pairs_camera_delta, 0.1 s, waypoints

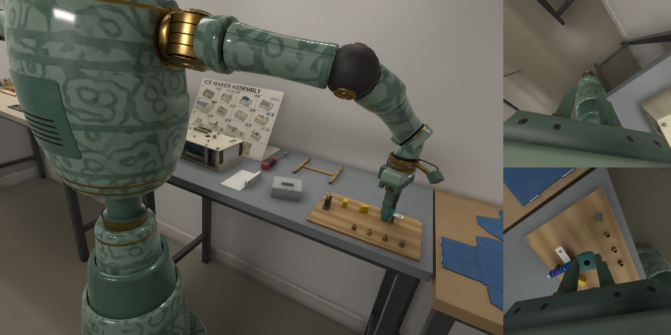R 369 110 782, -6 91 42, -72 25 -65, 29. L -569 -239 1155, -7 91 42, 99 1 14, 38. Base. Camera 1332, 7 -91 -42

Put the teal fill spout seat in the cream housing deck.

R: position x=-64 y=-55 z=+35 rotation rx=+1.6 ry=-21.2 rz=-9.2 grip=-29 | L: position x=+0 y=+0 z=+0 | base forward=+0 left=+0 turn_left=+0.0
